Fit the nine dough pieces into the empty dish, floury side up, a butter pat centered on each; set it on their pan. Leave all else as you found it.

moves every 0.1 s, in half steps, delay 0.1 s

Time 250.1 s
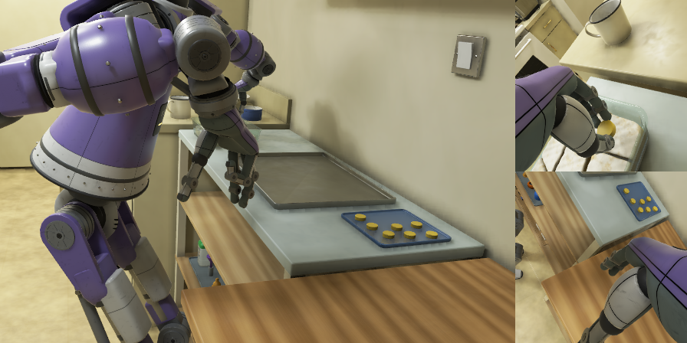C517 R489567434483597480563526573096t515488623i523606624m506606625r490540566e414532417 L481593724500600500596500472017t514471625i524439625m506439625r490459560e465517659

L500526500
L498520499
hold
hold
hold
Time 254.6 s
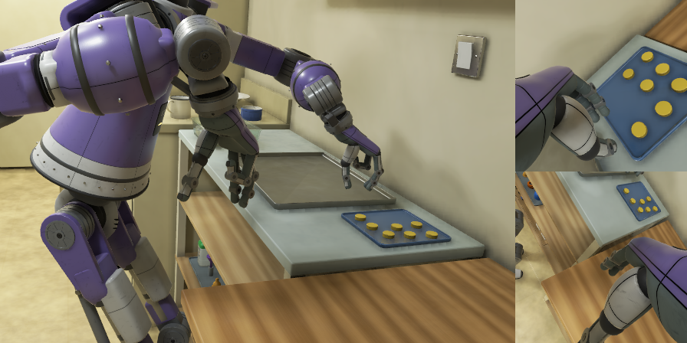C517 R489567434483596480563526573096t515488623i523606624m506606625r490540566e414532416 L565594536499600501400500491032t515477625i524430625m506430625r490460566e527537607

L511530469498512499500
hold
L502504501498500499500
hold
L499500502
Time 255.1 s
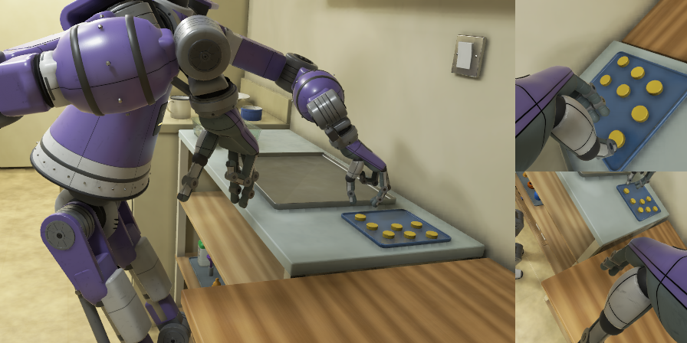C517 R489567434483597480563526573096t515488623i523606624m506606625r490540566e414532416 L567598532500600500400500497032t515477625i524430625m506430625r490460566e527539604

L499510502
L498526503499500502500
L497536505
L500534504
L502528501
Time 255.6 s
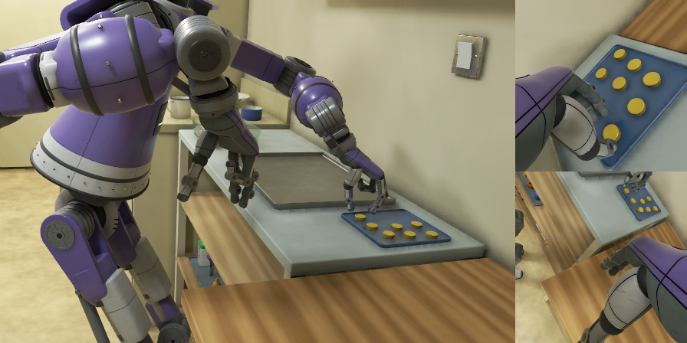C517 R489567434483597480563526573096t515488623i523606624m506606625r490540566e414532417 L566604532499600500400499497032t515477625i524430625m506430625r490460566e526542605

L500522500
L500512500
L500506500
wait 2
Lt500495500i500503500m500503500
Lt500494500i500505500m500505500
